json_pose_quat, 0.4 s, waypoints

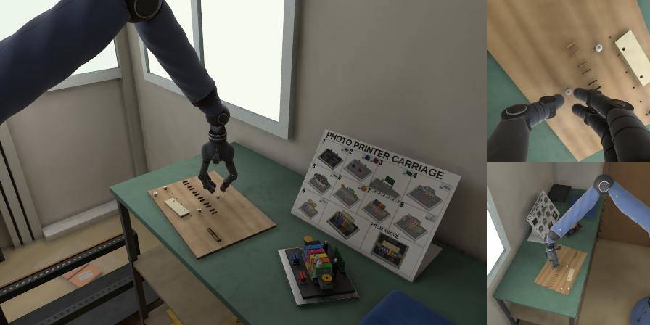R 336 -975 57, 1 4 -100, 50 86 4, 13, tips 0 -19 176, 15 17 178, -15 17 178. Base. Camera -691 -567 736, 79 -39 -47, -45 -89 -1
{"arm": {"position": [0.336, -0.975, 0.057], "rotation": [0.002, 0.262, 0.965, 0.021], "gripper": 0.013, "thumb": [0.000, -0.019, 0.176], "index": [0.015, 0.017, 0.178], "middle": [-0.015, 0.017, 0.178]}, "base": [0.000, 0.000, 0.000]}

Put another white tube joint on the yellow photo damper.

{"arm": {"position": [0.336, -0.974, 0.032], "rotation": [0.010, 0.257, 0.966, 0.020], "thumb": [0.000, -0.019, 0.177]}, "base": [0.000, 0.000, 0.001]}
